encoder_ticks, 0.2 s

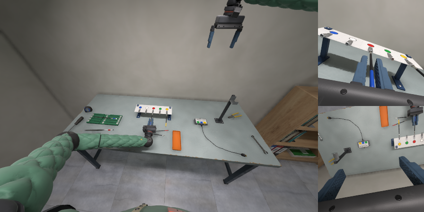R joints 124 47 -108 92 -67 97 -136, 800 -298 741, 0 0 -100, 0 100 0, 110. L joints 48 35 -98 94 -55 -74 -54, 793 104 121, 99 -5 9, -6 -99 11, 16. Torso joints 914. Camera 150 2 880, 74 3 -67, 4 -100 0
3464,2579,824,3099,1287,3153,497,110,2597,2444,931,3119,1420,1206,1431,16,914

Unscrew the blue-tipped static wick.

3464,2579,824,3100,1286,3152,497,110,2646,2445,861,3121,1435,1201,1144,16,915
